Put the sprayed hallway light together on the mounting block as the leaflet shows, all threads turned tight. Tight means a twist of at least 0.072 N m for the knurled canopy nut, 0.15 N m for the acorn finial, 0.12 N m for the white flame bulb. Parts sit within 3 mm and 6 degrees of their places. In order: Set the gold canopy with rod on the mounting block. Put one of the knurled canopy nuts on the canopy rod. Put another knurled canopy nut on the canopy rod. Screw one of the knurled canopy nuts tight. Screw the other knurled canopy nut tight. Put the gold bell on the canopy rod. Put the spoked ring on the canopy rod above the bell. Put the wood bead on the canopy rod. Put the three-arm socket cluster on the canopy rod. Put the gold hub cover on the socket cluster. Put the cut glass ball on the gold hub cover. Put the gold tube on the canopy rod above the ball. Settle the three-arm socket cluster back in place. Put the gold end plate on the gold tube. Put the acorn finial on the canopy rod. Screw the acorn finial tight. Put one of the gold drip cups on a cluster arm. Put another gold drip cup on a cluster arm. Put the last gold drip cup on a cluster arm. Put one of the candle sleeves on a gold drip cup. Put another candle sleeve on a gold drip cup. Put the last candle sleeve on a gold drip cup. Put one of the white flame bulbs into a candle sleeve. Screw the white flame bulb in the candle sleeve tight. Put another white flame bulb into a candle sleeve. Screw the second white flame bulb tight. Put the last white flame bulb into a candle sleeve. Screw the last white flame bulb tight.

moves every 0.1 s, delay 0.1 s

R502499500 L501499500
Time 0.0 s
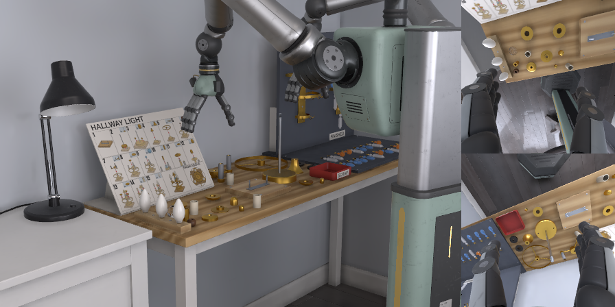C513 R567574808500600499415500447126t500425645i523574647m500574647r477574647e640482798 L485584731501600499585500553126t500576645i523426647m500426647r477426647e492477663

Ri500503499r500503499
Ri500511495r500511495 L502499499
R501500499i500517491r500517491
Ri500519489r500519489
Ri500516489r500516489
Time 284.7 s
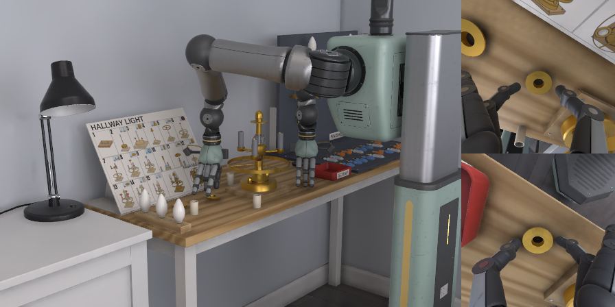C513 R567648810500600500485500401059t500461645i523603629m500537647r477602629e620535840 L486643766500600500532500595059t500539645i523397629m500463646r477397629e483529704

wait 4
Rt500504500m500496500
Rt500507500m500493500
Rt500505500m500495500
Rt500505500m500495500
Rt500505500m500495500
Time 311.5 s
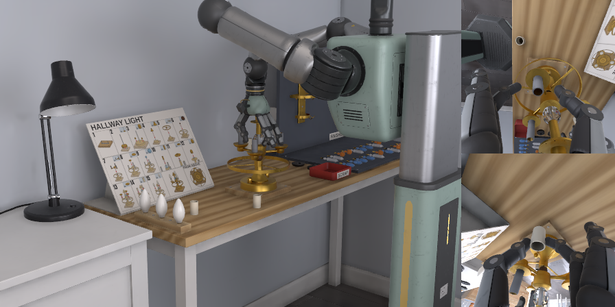C513 R522610823486596478598516510019t500480644i523580644m500517646r477589640e608518833 L521602769500600500422500563058t500538645i523410639m500463647r477410639e492502705

R535465455500519499500 Li500492494r500490493
R533469453499519499500 Li500493494r500494495
R530472455499517500500 L500500499r500497498
R525478463499513500500e515490500 Li500496496
R517488474499509499500
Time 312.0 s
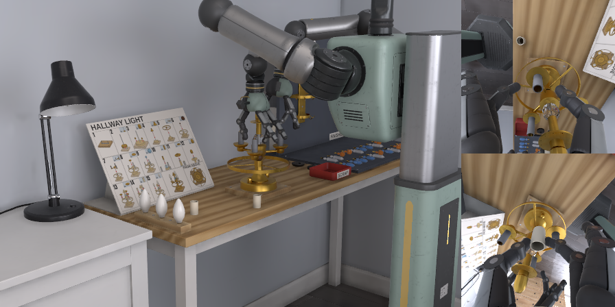C513 R539592801479596484596517476019t500480644i523578645m500517646r477589640e625512836 L520602768500600500422500563059t500539645i523401632m500462647r477398629e492502705

R511496483499506499500
R506500490 Li500498498r500499499
R503500494500501499500
Lr500498498
Li500497498
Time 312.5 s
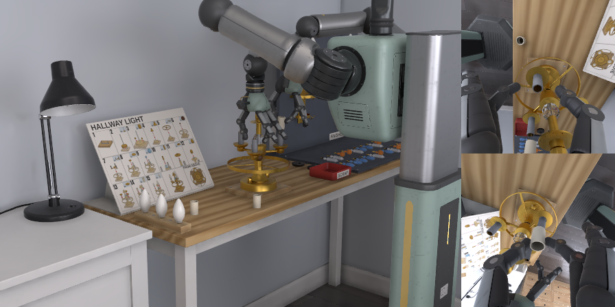C513 R544590795479597485593515468019t500480644i523578645m500517646r477589640e625511836 L520602769500600500422500563059t500539645i523402634m500462647r477399631e492502705

hold
R500499499 Li500496496
Li500496497
hold
hold
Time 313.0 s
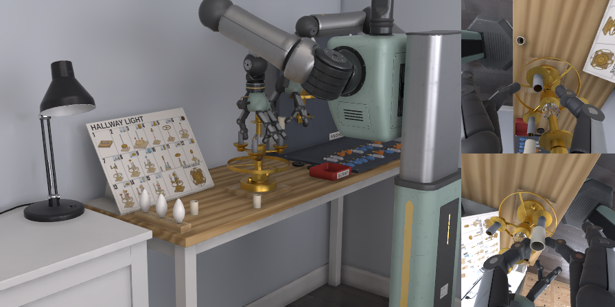C513 R544590795479597485594515468019t500480644i523578645m500517646r477589640e625511836 L521602769500600500422500563059t500539645i523399631m500462647r477399631e492502705

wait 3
R500500498
hold
R500499499
hold
R500499499 L500501498t500498500m500502500r500498498
R499502498499500499500 L495507493t500495500m500505500
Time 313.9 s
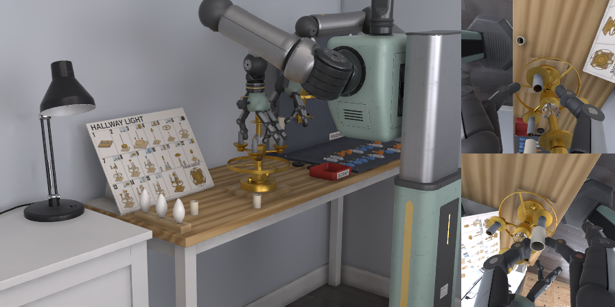C513 R544590794479597485594515468019t500480644i523578645m500517646r477589640e625511836 L520602768500600500422500563058t500538645i523398629m500463647r477399631e492502705

R499504497499500497500 L489516487t500491500m500509500
R498506496499500496500 L485528479t500490500m500511500
R498506497499500497500 L485538472t500497499i500501500m500504499r500498498
R500506498 L492545468t500493499i500504503m500509498r500501500
R501505499 L502548467t500498500i500499500m500502500r500498498e487526491
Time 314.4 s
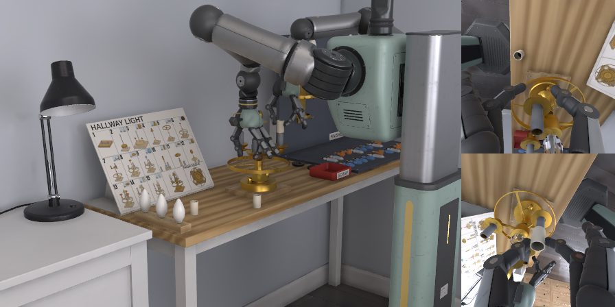C513 R543594794484597483594510468019t500480644i523578645m500517646r477589640e621512836 L514618757500600500422500563039t500530644i523399630m500473646r477401632e484512698

R501503499 L512543470m500502500
L517535476t500495499i500501501m500506499r500497497
L516523484t500500501i500499500m500500501r500496496
L512514490t500496499i500501501m500505499r500497497
L507508494t500501500i500499499m500497501r500493494
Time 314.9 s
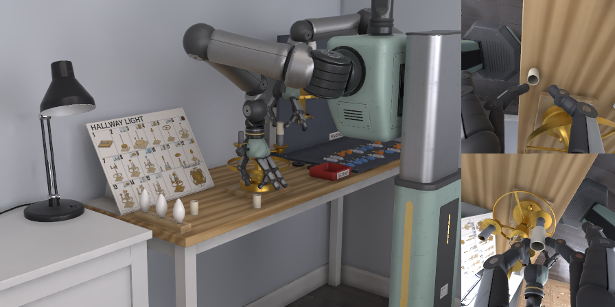C513 R543595794484597483594510468019t500480644i523578645m500517646r477589640e621513836 L520635746500600500422500563032t500527645i523398630m500477646r477402634e482521698

R501499499 L503504497
L502501498t500501501i500499499r500496496
hold
hold
hold
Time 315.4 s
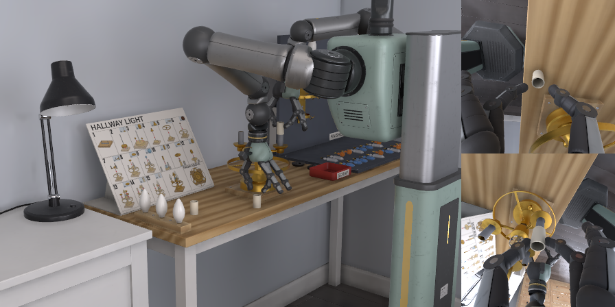C513 R543595793484597483594510468019t500480644i523578645m500517646r477589640e621513836 L522636745500600500422500563034t500527645i523398629m500475646r477398629e482523698

hold
R501508499 L500507499500499500500
R501517499 L501515499
R500519499 L501516499
R500515499 L501513499
R500511499 L501508499
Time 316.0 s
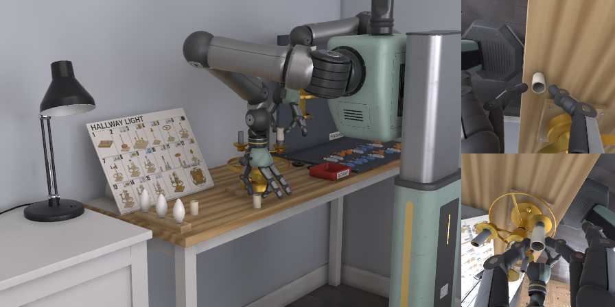C513 R543601794484597483594510468019t500481644i523578645m500517646r477589640e620517837 L522642745500600500421500562034t500527645i523398629m500475646r477398629e481528700

R501508499 L501504499
hold
hold
hold
hold
